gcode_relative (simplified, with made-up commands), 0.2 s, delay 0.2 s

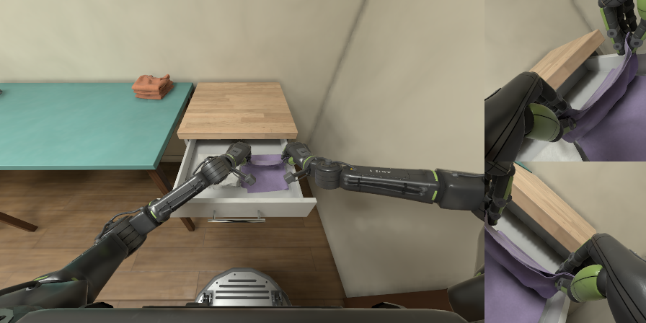R 547 -174 776, 46 13 -88, 84 24 48, 0, tips 16 40 124, 21 52 126, 3 46 125, -13 47 122, -27 49 109. L 551 -20 766, 42 -22 -88, -78 40 -48, 0, tips 15 -37 125, 21 -51 126, 4 -48 126, -12 -47 121, -28 -49 109. Base. Head 0 48. Camera 101 -1 1255, 67 0 -74, 0 -100 0

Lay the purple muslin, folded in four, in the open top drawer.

T1 G91 G1 X-12.1 Y0.4 Z-9.6 A-0.4 B0.5 C0.0 S0.0
T1 M100 (thumb) 0.2 -1.3 0.4
T2 G91 G1 X-10.9 Y0.9 Z-10.3
